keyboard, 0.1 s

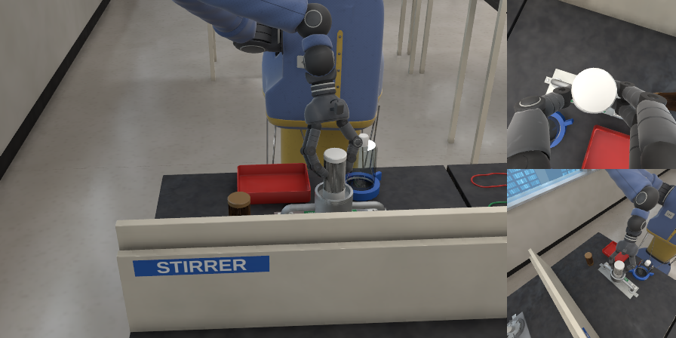R 180 789 1301, 13 88 -45, -96 0 -28, 47, tips 0 -35 177, 15 34 178, -15 34 178. Base. Camera 958, -1 52 85, 100 3 0

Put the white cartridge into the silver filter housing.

> z4 thumb 0 -2 0 index 0 2 0 middle 0 2 0
